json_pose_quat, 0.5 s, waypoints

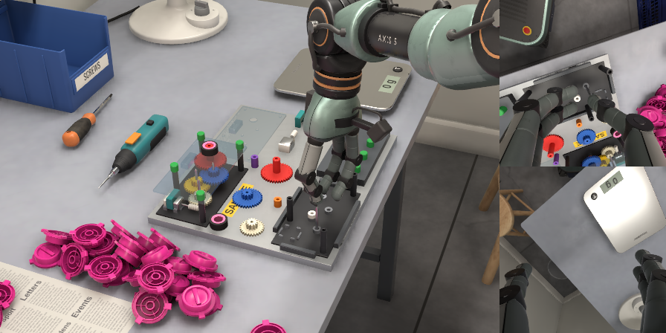R 621 -18 217, 0 0 -100, 0 100 0, 126, tips 0 -75 146, 12 74 147, -12 74 147. L 245 396 79, -5 14 -99, -21 97 15, 12, tips 0 15 146, 12 -14 146, -12 -14 146. Base. Camera -415 923 735, 69 -43 -59, -55 -83 -4
{"right": {"position": [0.621, -0.018, 0.217], "rotation": [0.001, 0.000, -1.000, 0.001], "gripper": 0.126, "thumb": [0.000, -0.075, 0.146], "index": [0.012, 0.074, 0.147], "middle": [-0.012, 0.074, 0.147]}, "left": {"position": [0.245, 0.396, 0.079], "rotation": [0.016, 0.107, -0.991, -0.074], "gripper": 0.012, "thumb": [0.000, 0.015, 0.146], "index": [0.012, -0.014, 0.146], "middle": [-0.012, -0.014, 0.146]}, "base": [0.000, 0.000, 0.000]}

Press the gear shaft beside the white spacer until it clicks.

{"right": {"position": [0.622, -0.018, 0.216]}, "left": {"position": [0.246, 0.393, 0.074], "rotation": [0.010, 0.105, -0.990, -0.099], "thumb": [0.000, 0.016, 0.146]}}
